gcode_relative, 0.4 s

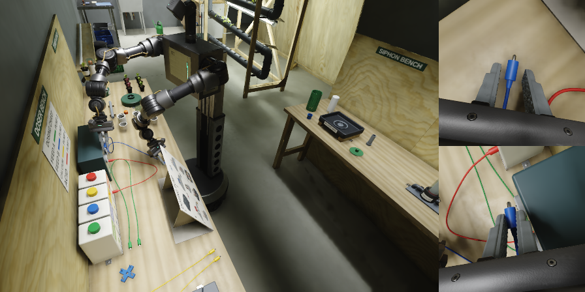R 657 30 230, 21 37 -90, 87 -49 0, 13. L 385 151 20, -19 56 -81, 94 33 0, 30. Base. Camera 862 1099 1071, -53 -53 -66, -74 67 6

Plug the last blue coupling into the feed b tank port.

T1 G91 G1 X0.0 Y0.0 Z0.0 A0.0 B0.0 C0.0 S4.7
T2 G91 G1 X-0.6 Y0.8 Z-2.2
